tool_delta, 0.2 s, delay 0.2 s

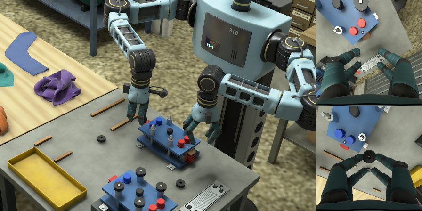R 18 982 1301, 0 100 1, -18 1 -98, 24, tips 18 -20 131, 19 20 131, -19 12 129, -19 -12 129. L 224 975 1209, 0 100 0, 99 0 13, 39, tips 18 28 131, 19 -28 131, -19 -27 131, -19 27 131. Base. Camera 1125, 5 58 81, 100 -9 0

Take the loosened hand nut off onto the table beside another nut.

R440519507500500608485t500510497i500485495m500494498r500506498 L590475516500500553499t500500500i500500500m500501500r500500500 B500500500
